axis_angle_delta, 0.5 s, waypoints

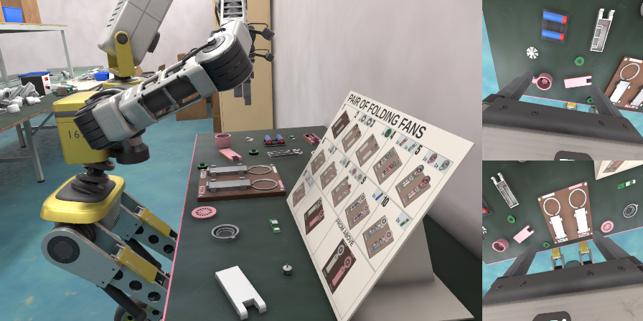R 341 -14 1011, 0 0 -100, 0 -100 0, 110. L 371 281 934, 0 0 -100, 1 -100 0, 110. Base. Camera 341 -994 1155, 0 94 -33, 100 -2 -5

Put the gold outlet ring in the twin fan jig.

right position: 0.0 0.0 0.0
left position: -0.1 0.1 0.0; rotation: -0.18 -0.98 0.08 0.1
base: 0.7 0.0 -10.1
